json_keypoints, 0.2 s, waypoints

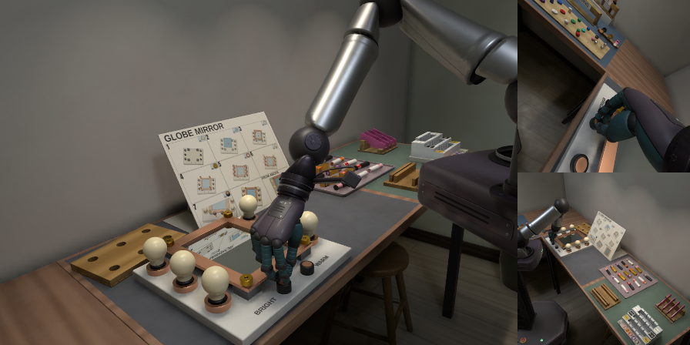R 149 424 59, 0 0 -100, -59 81 0, 3, tips 15 35 124, 24 52 126, 7 55 125, -10 40 66, -21 39 60. Base. Camera -400 588 436, 93 -22 -31, -25 -97 -6
{"arm": {"points": [149.1, 424.0, 179.2, 156.1, 414.8, 59.2, 142.4, 433.6, 59.2], "thumb": [15.1, 35.1, 124.2], "index": [24.1, 52.1, 125.6], "middle": [6.7, 54.7, 125.5], "ring": [-9.7, 39.9, 65.7], "little": [-21.1, 38.9, 59.7]}, "base": [0.0, 0.0, 0.000]}

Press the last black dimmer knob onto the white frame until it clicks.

{"arm": {"points": [150.0, 423.8, 170.6, 156.0, 415.9, 50.6, 144.2, 432.1, 50.6], "thumb": [15.1, 39.1, 124.2], "index": [23.2, 50.3, 125.2], "middle": [6.7, 51.2, 125.5], "little": [-20.9, 38.9, 59.9]}}
